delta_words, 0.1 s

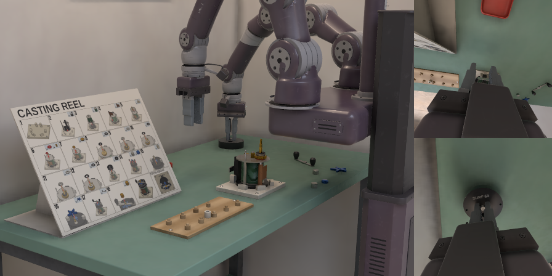R 90 462 2178, 1 100 -1, 99 -1 -15, 11. L -34 325 1746, 0 100 -1, 57 0 82, 32. Base. Camera 1348, 0 21 98, 100 -1 0

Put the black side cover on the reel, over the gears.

R right 5 up 17 away 1 close 3 L right 0 B500500500
